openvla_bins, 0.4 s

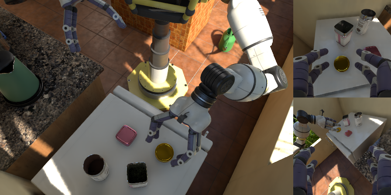R -213 -269 933, 44 88 21, -90 41 15, 202, tips 29 -117 235, 29 116 235, -29 116 235, -29 -116 235. L 76 200 864, -49 78 38, -71 -61 35, 105, tips 29 66 235, 29 -65 234, -29 -65 234, -29 65 234. Camera 933, 0 -50 -87

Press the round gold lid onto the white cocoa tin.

128 128 128 128 128 128 255 128 128 128 128 128 128 128 128 128 128 128 128 121 145 144 126 127 129 115 128 122 129 128 134 128 128 134 128 128 122 128
